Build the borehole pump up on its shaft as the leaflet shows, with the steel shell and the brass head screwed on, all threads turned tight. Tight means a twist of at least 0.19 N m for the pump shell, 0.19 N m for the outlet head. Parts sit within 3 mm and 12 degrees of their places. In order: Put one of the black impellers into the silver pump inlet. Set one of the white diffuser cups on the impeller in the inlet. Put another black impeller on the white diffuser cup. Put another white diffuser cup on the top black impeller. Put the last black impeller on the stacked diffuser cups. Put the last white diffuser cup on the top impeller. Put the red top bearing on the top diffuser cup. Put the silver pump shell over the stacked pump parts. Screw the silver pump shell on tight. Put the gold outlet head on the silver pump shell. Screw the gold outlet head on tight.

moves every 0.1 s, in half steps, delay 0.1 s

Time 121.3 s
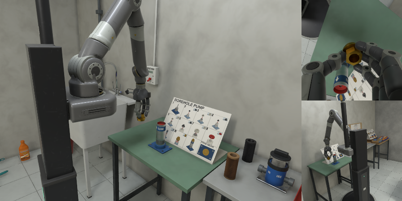C518 R486615549502600506526493596031t500476675i530516676m500531679r470516676e470458506

R531462482499412503500
R538470478499414503500t500511497i500499500m500483495r500499500
R543478474501414502500
R545486473500414500500
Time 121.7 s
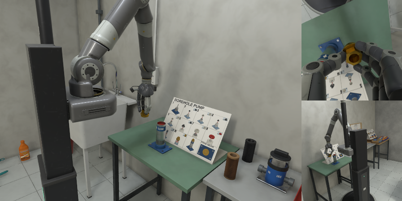C518 R494607545497600506459494591031t500476675i530516676m500531679r470515676e480455490

R546490470500414500500
R550494470500414500500i500499500m500482495
R553498467500416500500
R556502465500416500500
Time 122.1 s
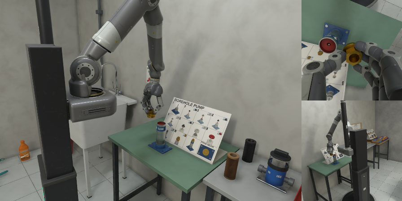C518 R505606538494600503411494546031t500477675i530515676m500531679r470515676e490458478

R562504462500414500500
R556514465500430500500
R540524473500456500500
R521522485500478500500
